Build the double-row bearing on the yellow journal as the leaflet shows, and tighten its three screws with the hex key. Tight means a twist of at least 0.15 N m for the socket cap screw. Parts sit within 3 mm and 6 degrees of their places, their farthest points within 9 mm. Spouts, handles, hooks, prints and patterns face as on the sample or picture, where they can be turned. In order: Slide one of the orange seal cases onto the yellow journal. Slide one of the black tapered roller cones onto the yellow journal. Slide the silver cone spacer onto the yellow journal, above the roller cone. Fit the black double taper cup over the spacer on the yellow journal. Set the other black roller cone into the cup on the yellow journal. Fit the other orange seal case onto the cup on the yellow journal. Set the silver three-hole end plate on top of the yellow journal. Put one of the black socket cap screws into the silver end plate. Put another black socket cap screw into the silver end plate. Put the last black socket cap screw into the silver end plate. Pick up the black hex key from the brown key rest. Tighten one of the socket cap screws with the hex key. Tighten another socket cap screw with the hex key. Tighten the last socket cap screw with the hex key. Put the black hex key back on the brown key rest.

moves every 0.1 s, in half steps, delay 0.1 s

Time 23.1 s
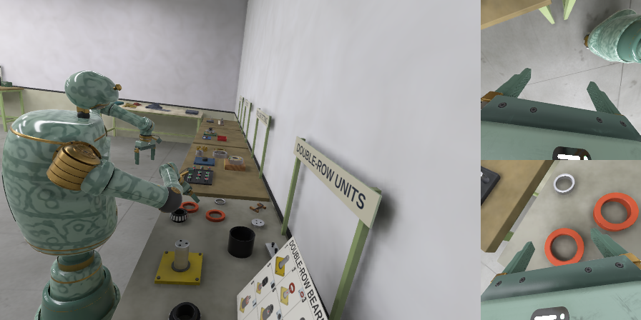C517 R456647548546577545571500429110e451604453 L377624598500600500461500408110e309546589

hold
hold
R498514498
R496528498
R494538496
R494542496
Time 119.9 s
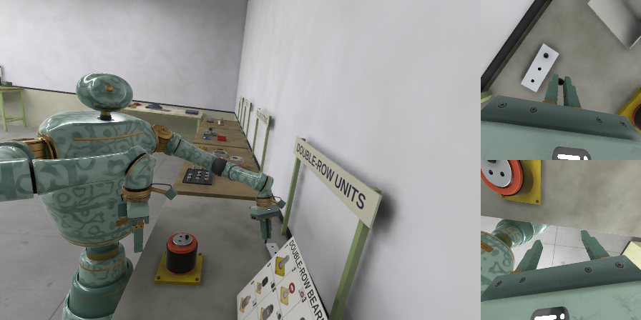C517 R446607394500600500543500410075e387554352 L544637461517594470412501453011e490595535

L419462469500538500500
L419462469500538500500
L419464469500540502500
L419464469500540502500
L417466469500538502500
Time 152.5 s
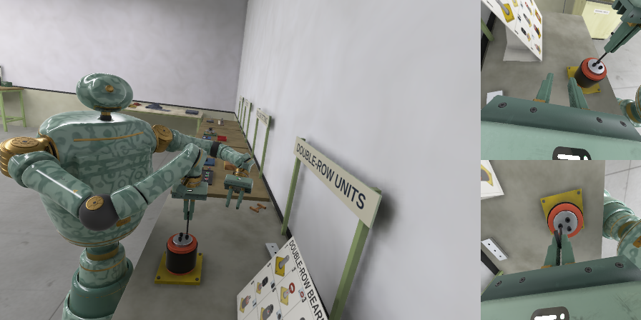C517 R472612438500600500400500490005e424585391 L510610462486557419402501518029e481583569

hold
hold
R496504500
R494510500
R496510500
hold
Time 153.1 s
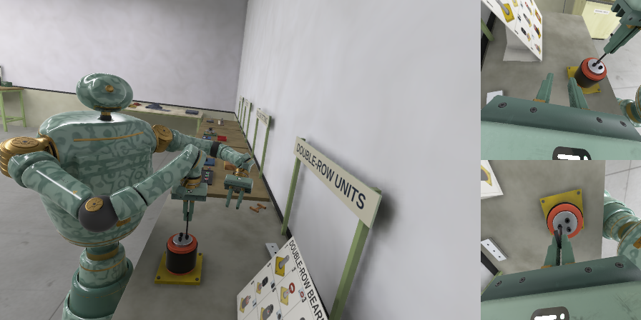C517 R471613438500600500400500490005e424586390 L510610462486558419402501518029e481583569

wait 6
R498504500
R498508500
hold
hold
R500510500
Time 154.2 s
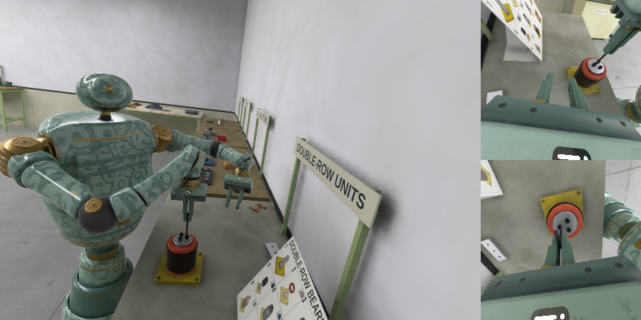C517 R471613438500600500400500490005e424587390 L510610462486557419402501518029e481583569

L500500500
R500508500
R502504498
R504498496500508500500
R504500496500546500500
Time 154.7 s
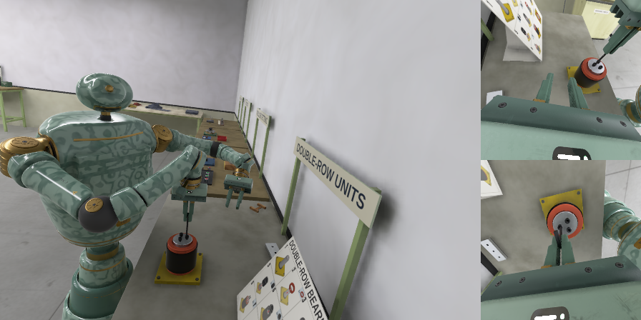C517 R472613437500600500400500492005e424586390 L510610462486557419402501518029e481584569

R500500500500588500500
R498500500500610500500
R498500500500614500500e498466484
R500500500500614500500
R500500500500614500500
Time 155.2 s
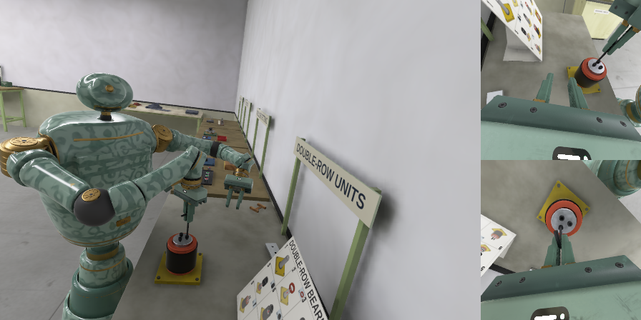C517 R472614437500600500434500575005e424578386 L510610462486557419402501518029e481583569

R500498500500616500500
R500498500500616500500
R500498500498614500500
R500498502498614500500
R500498500500616500500e500462500
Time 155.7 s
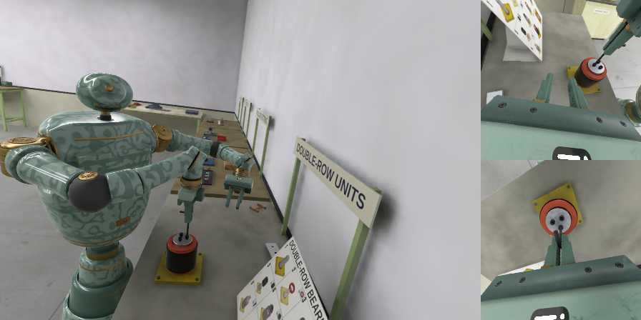C517 R472614437500600500522500598005e423568384 L510610462486558419402501518029e481583569

R500498500500614500500
R498498500500614500500
R498498502500614500500
R498498502500616500500
R498498502500616500500
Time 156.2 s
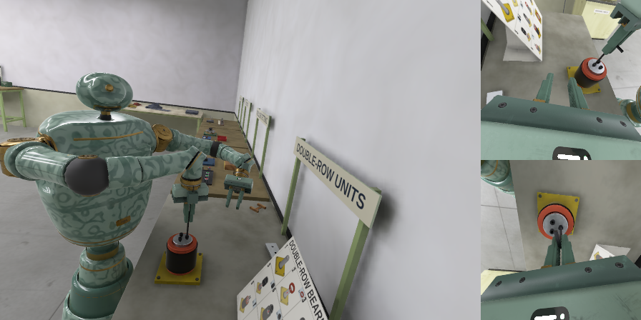C517 R472614437500600500598500519005e423555384 L510610462486558419402501518029e481583569

R498498502500614500500
R498498502500614502500
R498498502500614502500
R498500502500614500500
R498500502500614500500
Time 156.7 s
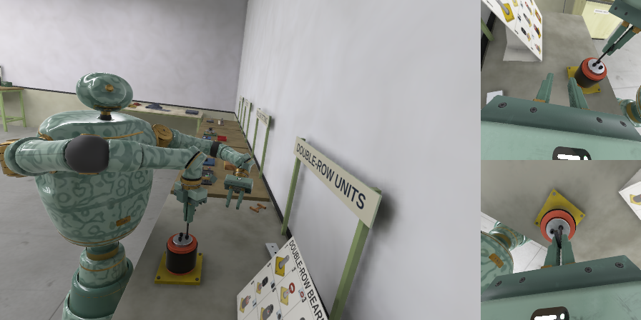C517 R472614437500600500566500425005e421544388 L510610462486558419402501518029e481583569

R498498502502614500500
R498498504502616500500
R498498504500616500500
R498500504500616502500
R498500504502614502500e498484514
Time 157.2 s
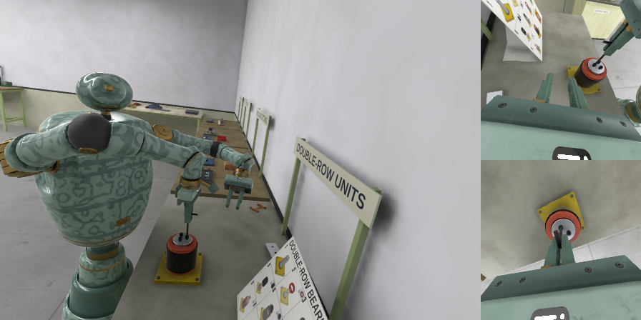C517 R472614437500600499468499405005e420533394 L510610462486558419402501518029e481583569

R498500504502614500500e500500500
R498500504502614500500e500508492
R498502504502614500500
R498502504502608500500e498484516
R498500504502568500500
